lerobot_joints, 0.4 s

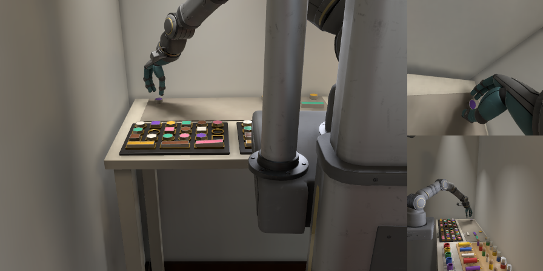R joints -46 59 -4 65 11 20 -10, 496 446 55, 0 0 -100, 69 72 -1, 32, tips 13 17 104, 18 62 106, 4 62 106. Torso joints 501. Base. Camera -618 224 430, 91 7 -42, 7 -100 -2
{"j1.pos": -46.2, "j2.pos": 59.1, "j3.pos": -3.8, "j4.pos": 64.6, "j5.pos": 10.9, "j6.pos": 19.9, "j7.pos": -9.7, "grip.pos": 40, "thumb_x.pos": 12.6, "thumb_y.pos": 16.8, "thumb_z.pos": 104.5, "index_x.pos": 17.7, "index_y.pos": 61.9, "index_z.pos": 105.6, "middle_x.pos": 3.8, "middle_y.pos": 61.6, "middle_z.pos": 105.7, "t1.pos": 501.0, "forward.pos": 0.0, "left.pos": 0.0, "turn_left.pos": 0.0}

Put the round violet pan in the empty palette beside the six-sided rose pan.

{"j1.pos": -42.0, "j2.pos": 67.1, "j3.pos": -1.0, "j4.pos": 50.8, "j5.pos": 10.5, "j6.pos": 25.4, "j7.pos": -13.7, "grip.pos": 40, "thumb_x.pos": 12.7, "thumb_y.pos": 17.1, "thumb_z.pos": 104.5, "index_x.pos": 18.0, "index_y.pos": 61.5, "index_z.pos": 105.6, "middle_x.pos": 3.8, "middle_y.pos": 61.7, "middle_z.pos": 105.7, "t1.pos": 501.0, "forward.pos": 0.0, "left.pos": 0.1, "turn_left.pos": 0.0}
